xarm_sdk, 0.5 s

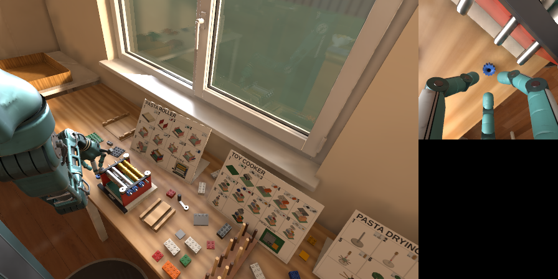R 213 408 64, 1 0 -100, -91 -41 -1, 34, tips 0 -25 152, 22 13 153, -22 13 153. Base. Camera 161 -458 918, 49 59 -64, 81 -57 10
arm.set_servo_cartesian([212.9, 408.1, 64.3, -179.7, -0.2, -65.9])
arm.set_gripper_position(195)
arm.move_thumb(0.0, -25.1, 152.4)
arm.move_index(21.9, 12.6, 152.6)
arm.move_middle(-21.9, 12.6, 152.7)
base.move(0.0, 0.0, 0.0)

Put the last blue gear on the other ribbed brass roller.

arm.set_servo_cartesian([215.2, 405.0, 30.7, -180.3, 0.0, -66.7])
arm.move_thumb(0.0, -25.8, 153.2)
arm.move_index(22.5, 13.1, 152.3)
arm.move_middle(-22.2, 12.2, 152.6)
